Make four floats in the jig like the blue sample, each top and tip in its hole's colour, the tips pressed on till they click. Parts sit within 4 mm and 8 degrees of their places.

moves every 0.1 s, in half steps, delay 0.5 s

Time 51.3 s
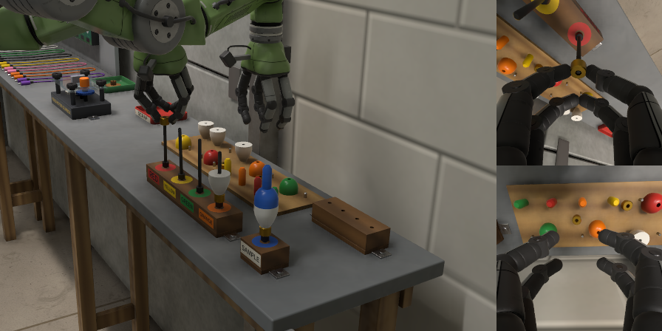C521 R509593550500600500446500584042t518471647i518529647m482529647r482471647e463537488 L463593552505597525402500522013t518513647i518484647m482493644r482507644e386548524

L498522499t500501500i500499500m500499500r500501500
L498510499t500501500i500499500m500498500r500502500
Lt500502500i500498500m500498500r500502500
L499500497t500502500i500498500m500497500r500503500
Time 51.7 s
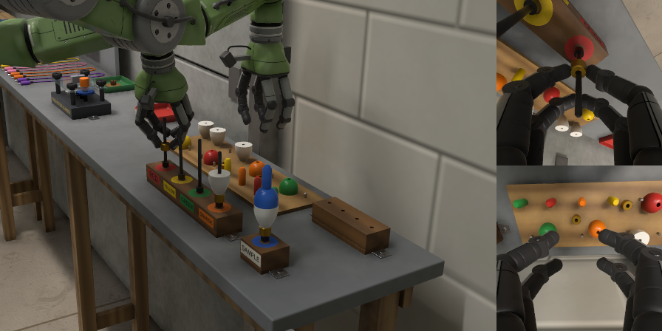C521 R509593550500600500446500584042t518471647i518529647m482529647r482471647e463537488 L463605553505597525402500521013t518513647i518484647m482493644r482507644e385552524

R498500499 L500498500
R499514508504500495500 L506484511496502500500t500507499i500493499m500490501r500509501
R501530520507500488500 L517466528490506503500i500495500m500489502r500511502
R501546530512500481500 L529456546485508505500t500505500i500497500m500490502r500510502
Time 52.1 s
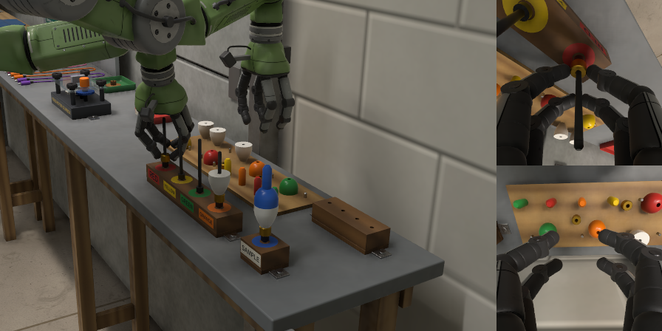C521 R509593550500600500446500584042t518471647i518529647m482529647r482471647e463537488 L463610553505597525402500521016t518515647i518482647m482492644r482508644e384554524

R501552535513500477500 L537456559483508506500m500493501
R501552535514500480500 L542458568483510506500m500496501r500504501
R503544531513500484500 L544458569483510506500
R502532522510500487500 L540464563483508504500
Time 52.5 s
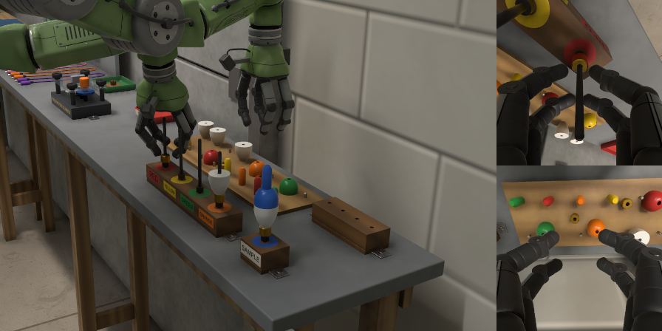C521 R509596551502600502446500584042t518471647i518529647m482529647r482471647e463538488 L464608554506597523403500523025t518519647i518479647m482486645r482514644e385554524

R499520513506500490500 L533470554486508503500
L522478537492506503500
L515484523495504502500
L505492508
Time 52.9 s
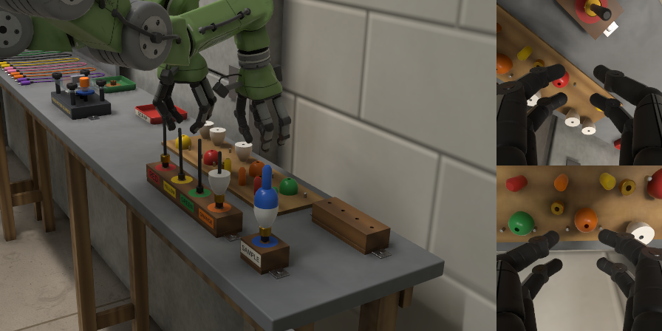C521 R510606559516598510446500584042t518471647i518529647m482529647r482471647e459543487 L472599567503599510404500529030t518523647i518477647m482478646r482522646e397548531

R499498497
L499498497
hold
hold
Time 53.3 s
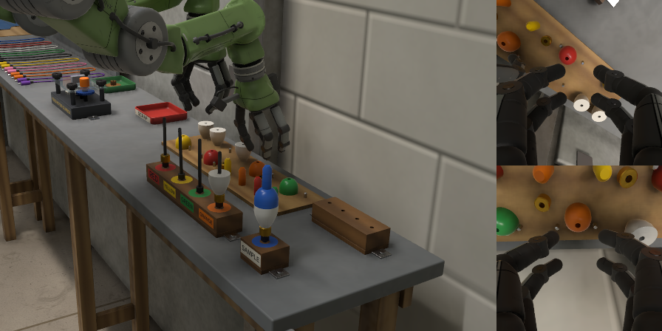C521 R511610562522597514446500584042t518471647i518529647m482529647r482471647e457545487 L479594578500600501406500534030t518523647i518477647m482477647r482523646e410541540

hold
L500500496
hold
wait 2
R499516497
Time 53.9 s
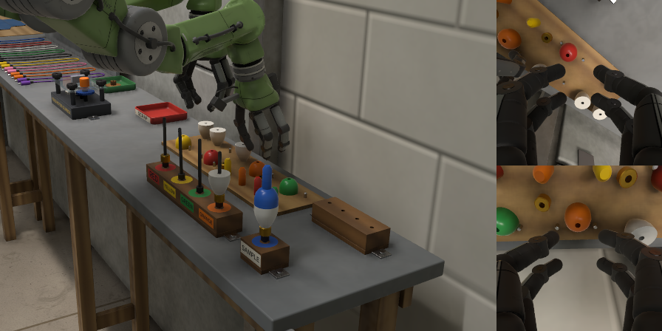C521 R511610562522597514446500584042t518471647i518529647m482529647r482471647e457545487 L479593579500600500406500534030t518523647i518477647m482477647r482523646e411540542

R501534496
R500542496
R501536498t500503500i500497500m500497500r500503500
R499528497t500505500i500494500m500495500r500508500
R499516497t500505500m500495500r500505500
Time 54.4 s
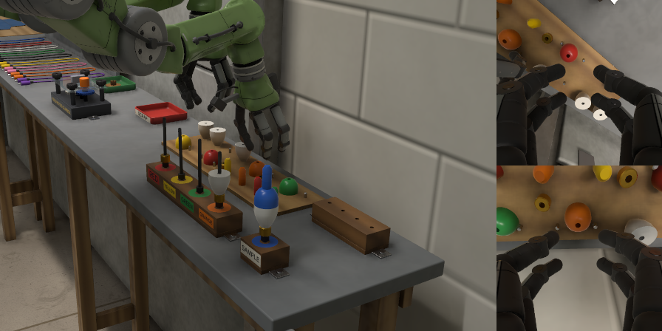C521 R511610562522597514446500584042t518471647i518529647m482529647r482471647e457545487 L479593578500600500406500534030t518523647i518477647m482477647r482523646e411540542

Rt500505500i500494500m500495500r500505500
Rt500501500i500499500m500495500r500505500
Rt500502499i500498499m500498499r500501499
Rt500505498i500493498m500495498r500505498
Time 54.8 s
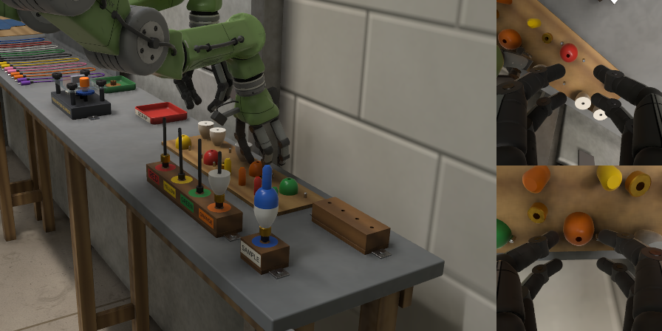C521 R511618562521597514446500584041t518472647i518529647m482529647r482471647e457545488 L479593578500600500406500534030t518523647i518477647m482477647r482523646e411540542

hold
hold
R496474494500502500500r500502500
R496448488500504500500
